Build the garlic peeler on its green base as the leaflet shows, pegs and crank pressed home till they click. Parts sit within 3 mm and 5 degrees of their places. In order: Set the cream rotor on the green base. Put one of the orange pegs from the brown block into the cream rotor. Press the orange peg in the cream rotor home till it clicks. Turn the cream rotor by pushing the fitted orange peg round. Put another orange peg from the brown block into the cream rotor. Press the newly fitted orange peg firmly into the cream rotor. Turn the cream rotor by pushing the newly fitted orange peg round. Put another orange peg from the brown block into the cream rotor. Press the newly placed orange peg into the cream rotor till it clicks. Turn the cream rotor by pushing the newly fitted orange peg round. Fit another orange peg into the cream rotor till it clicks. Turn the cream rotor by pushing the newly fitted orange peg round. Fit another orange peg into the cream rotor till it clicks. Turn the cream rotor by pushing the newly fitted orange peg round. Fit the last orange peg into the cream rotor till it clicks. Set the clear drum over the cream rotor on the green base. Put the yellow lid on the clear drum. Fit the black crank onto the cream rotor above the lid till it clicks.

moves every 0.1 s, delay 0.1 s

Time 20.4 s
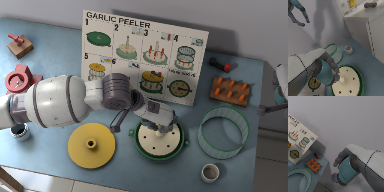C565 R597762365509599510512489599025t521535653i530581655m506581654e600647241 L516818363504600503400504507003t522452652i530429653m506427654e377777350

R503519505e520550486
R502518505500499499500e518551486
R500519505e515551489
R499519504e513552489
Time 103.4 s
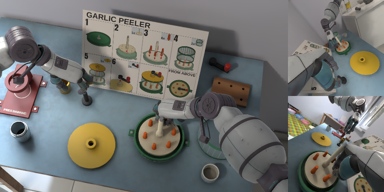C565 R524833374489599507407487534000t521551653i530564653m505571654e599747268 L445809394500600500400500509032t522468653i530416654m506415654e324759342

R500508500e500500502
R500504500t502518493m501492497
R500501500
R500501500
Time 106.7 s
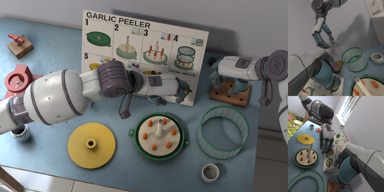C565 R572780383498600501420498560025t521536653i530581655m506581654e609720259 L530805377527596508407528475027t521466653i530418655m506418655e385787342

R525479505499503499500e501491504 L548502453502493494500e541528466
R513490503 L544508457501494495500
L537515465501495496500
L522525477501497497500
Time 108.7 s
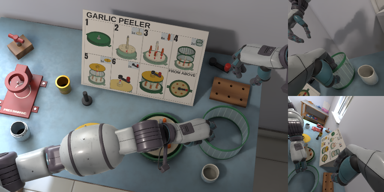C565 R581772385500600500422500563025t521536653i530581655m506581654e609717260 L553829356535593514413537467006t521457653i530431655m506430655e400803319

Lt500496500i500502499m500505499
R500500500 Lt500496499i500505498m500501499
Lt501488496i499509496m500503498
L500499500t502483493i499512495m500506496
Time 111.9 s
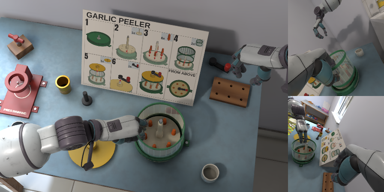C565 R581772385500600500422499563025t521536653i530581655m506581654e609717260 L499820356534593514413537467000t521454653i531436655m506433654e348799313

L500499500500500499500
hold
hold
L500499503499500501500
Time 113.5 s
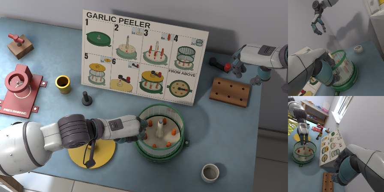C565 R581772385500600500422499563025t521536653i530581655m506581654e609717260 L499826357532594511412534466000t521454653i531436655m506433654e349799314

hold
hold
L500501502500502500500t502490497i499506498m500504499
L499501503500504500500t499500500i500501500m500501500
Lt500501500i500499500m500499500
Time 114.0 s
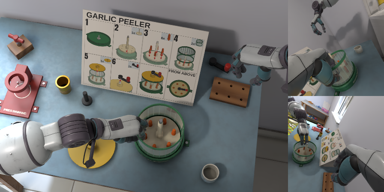C565 R581772385500600500422500563025t521536653i530581655m506581654e609717260 L499826358532594510412534468001t521455653i530435655m506433655e349797316

hold
Lt500500499i500499499m500499499
Lt500501500m500499500
L500499501t500505500i500495500m500495500
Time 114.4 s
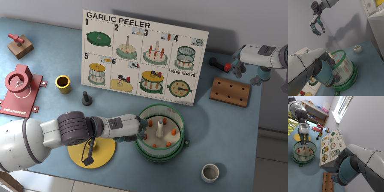C565 R581772385500600500422500563025t521536653i530581655m506581654e609717260 L498826358532594510411534469004t521456653i531433654m506431654e348797317

L500495501t500510500i500487500m500490500
L500484500t500512500i500486500m500488500
L499472500500501500500t500511500i499487500m500489500
L496463499500502501500t500510500i499489500m500490500
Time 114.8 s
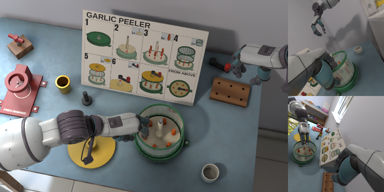C565 R581772385500600500422499563025t521536653i530581655m506581654e609717260 L498820358533594510411534469029t521468653i530419654m506418655e348796319

L489464500500504503500t500510500i500489500m500490500
L470485499500510508500t500511500i500489500m500489500
L450510500499517512500t500507500
L438527500498521516500t500503500
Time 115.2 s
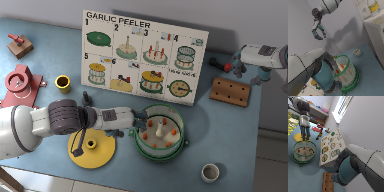C565 R581772385500600500422499563025t521536653i530581655m506581654e609717260 L488814357525597507405525481054t521480653i530406654m506406655e339785328

L436529500498523517500t500499500
L438529499498522517500
L444530499498520515500
L464531499498513510500
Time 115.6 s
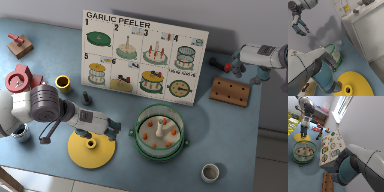C565 R581772385500600500422500563025t521536653i530581655m506581654e609717260 L462825357505600502401504510054t521479653i530405654m506405655e325769334

L484530499499506505500
L497520500499502502500
hold
hold
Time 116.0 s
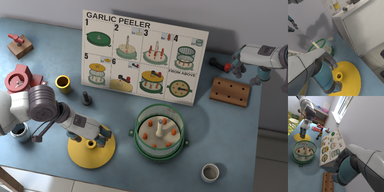C565 R581772385500600500422500563025t521536653i530581655m506581654e609717260 L458833357500600500401500515054t521479653i530405654m506405655e325769334

hold
hold
L500503499t500497500i500503500m500504500
L500507499t500495500i500505500m500505500
L500512499m500505500
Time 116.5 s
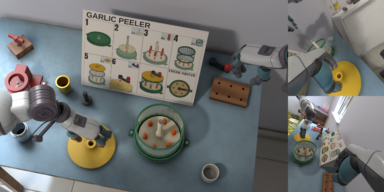C565 R581772385500600500422500563025t521536653i530581655m506581654e609717260 L458834357500600500401500515049t521477653i530407654m506408655e325770334

L500514499t500496500i500504500m500505500
L500514499t500497500i500504500m500505500
L500511500t500497500i500504500m500505500
L500506501t500497500i500504500m500505500
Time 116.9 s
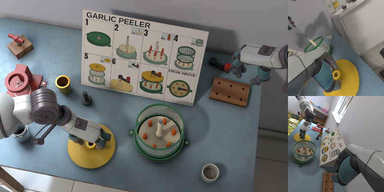C565 R581772385500600500422500563025t521536653i530581655m506581654e609717260 L458840356500600500401500515039t521473653i530413654m506414655e326772333

Lt500497500i500504500m500505500
Lt500497500i500504500m500505500
Lt500496500i500504500m500505500
Li500505500m500505500
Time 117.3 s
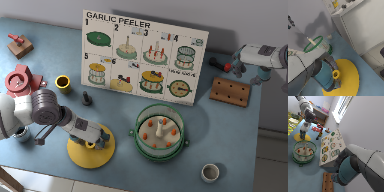C565 R581772385500600500422500563025t521536653i530581655m506581654e609717260 L458840357500600500401500515030t521469653i530417655m506420655e326772332

Lt500501500i500499500m500505500
L500498500t500497499i500502499m500501499
L500496500t501489498i500506498m500502498
L500487500t501486497i500508498
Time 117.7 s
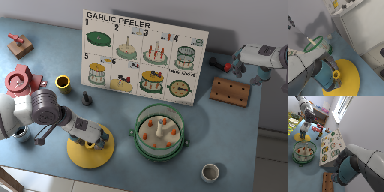C565 R581772385500600500422500563025t521536653i530581655m506581654e609717260 L458839356500600500401500515028t522469653i530418654m506422654e326772332

L500476500t501488498m500503499
L500459501t501488498i500508499m501504499
L501447500t501487497i500509498m501505498
L502439500t501486496i499511497
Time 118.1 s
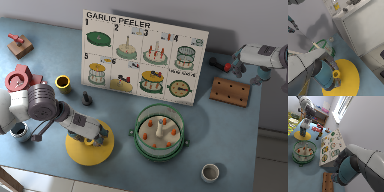C565 R581772385500600500422499563025t521536653i530581655m506581654e609717260 L458825357500600500401500515027t522467653i530418655m506422654e324767335

L505438500t501484496m500506498e501478519
L515441502i499511497e512481525
L528447504
L544461506
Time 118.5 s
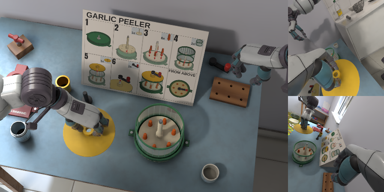C565 R581772385500600500422500563025t521536653i530581655m506581654e609717260 L464802357500600501401500515026t522467653i530419654m506422654e329760344

L555473507
L562486508
L563492508
L563496507
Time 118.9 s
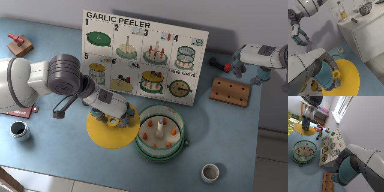C565 R581772385500600500422500563025t521536653i530581655m506581654e609717260 L487794360500600499401500515026t522467653i530419654m506422654e352762356

L563496508
L562496508e559498514
L557498507e553497510
L539505505e535500504
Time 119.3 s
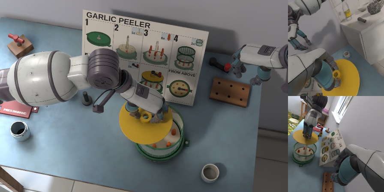C565 R581772385500600500422500563025t521536653i530581655m506581654e609717260 L511793363499600499401499515026t522467653i530419654m506422654e377761361

L520513502
L505512502
hold
hold
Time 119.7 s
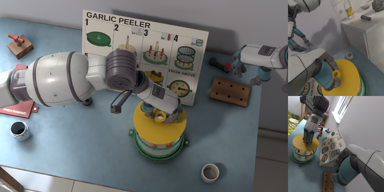C565 R581772385500600500422500563025t521536653i530581655m506581654e609717260 L517796364500600500401500515026t522467653i530419654m506422654e381763361

L500500499500500499500
hold
L501500500499500499500
L501500501498500499500
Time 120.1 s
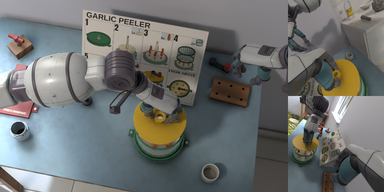C565 R581772385500600500422499563025t521536653i530581655m506581654e609717260 L517797364501600499401501515026t522467653i530419654m506422654e381763361

L501501500497500499500
hold
L501503500499500500500
L501507500
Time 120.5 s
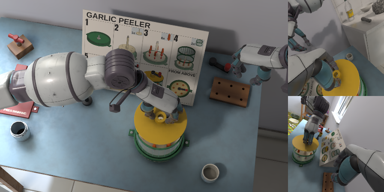C565 R581772385500600500422500563025t521536653i530581655m506581654e609717260 L517797364502600497401502515026t522467653i530419654m506422654e381764360

L500514500
L499521500
L499525501
L499524501
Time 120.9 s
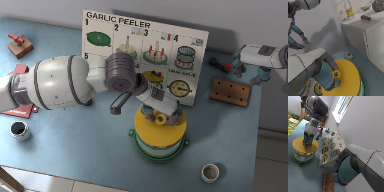C565 R581772385500600500422500563025t521536653i530581655m506581654e609717260 L517805364501600496401502515026t522467653i530419654m506422654e381767358

L500519500
L500516499
L500511500
hold
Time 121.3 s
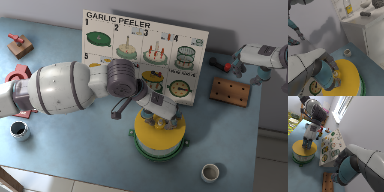C565 R581772385500600500422500563025t521536653i530581655m506581654e609717260 L517811364501600496401502515026t522467653i530419654m506422654e381770356

hold
L500502500
hold
R500501502t500497500i500502500m500502500 Lt500488497i500508498m500503499
R499509510500502500500t500494500i500506500m500505500 L500502500500501500500t500496499i500503499m500501499
R498520520500505500500t500492500i500508500m500508500 L500502501500502500500t500501500i500499500m500499500
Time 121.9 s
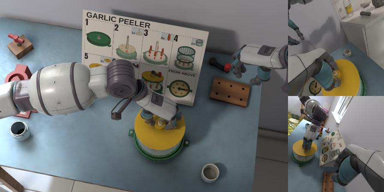C565 R581772386500600500422499563028t521534653i530582655m506582654e609718261 L517811364502600496401502515026t522467653i530419654m505422654e381770356

R497534533499510499500 L500501501
R497542542500514499500 Lt500501500i500499500m500499500
R496547548500517499500 L500498500t500501500i500499500m500499500
R495548548501520499500 L500495500t500503500i500497500m500497500
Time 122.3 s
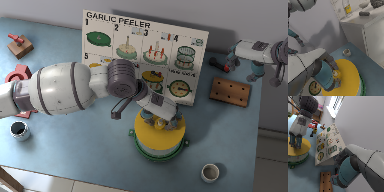C565 R580786399500600499433500574041t521527653i530589655m506589654e604727273 L517812364501600496401502517030t522469653i530417655m505421654e381770356

R493547549501522499500e483521534 L500486500t500507500i500493500m500491500
R491548549501522499500e481520535 L498476500t500509500i500491500m500487500
R488547550502521499500 L490468498500498500500t500509500i500491500m500488500
R485550549501520498500 L478469495500496500500t500505500
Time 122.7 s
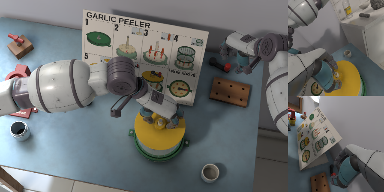C565 R577805419499600498457501590042t521527653i530589655m506589654e596736288 L517805364502600497401502517047t522477653i530409655m505410654e380767358

R481549549502518498500 L460478493500493500500t500501500e460493499
R479545545502515498500 L446490490500491501500e445497492
R484540529502509498500 L437499488500489501500
R491532512501505498500 L437500487501488501500
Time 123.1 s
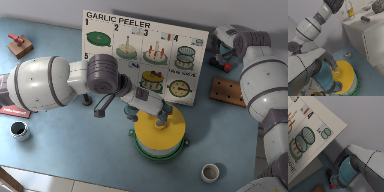C565 R570824437499600499478501598039t521527653i530589655m507583654e585745303 L500797361501600498400502506054t522479653i530405655m505405654e360766356

R499520505500502499500m499509501 L439499488501488501500
Rm499510501 L441501490500489502500
R502505505m499510501 L441502491500490502500
Rm498511501 L444501491500492501500
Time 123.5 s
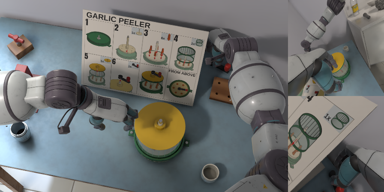C565 R569830437500600502481498598039t521527653i530589655m507583654e584748302 L475797355501600500400501490054t522479653i530405655m505405654e335765345

Rm498512501 L456500493500494501500
Rm498513501 L470501496
Rm498513501 L486502499499499501500
Rm498514501
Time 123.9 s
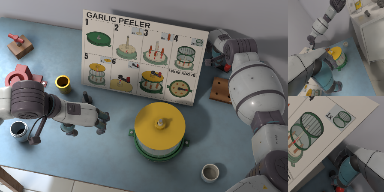C565 R568830437501600503480497598040t521527653i530589655m506585654e584748302 L459797352500600501401501483054t522479653i530405655m505405654e321761338

Rm498514501
Rm498514501
Rm497514501
Rm497514501
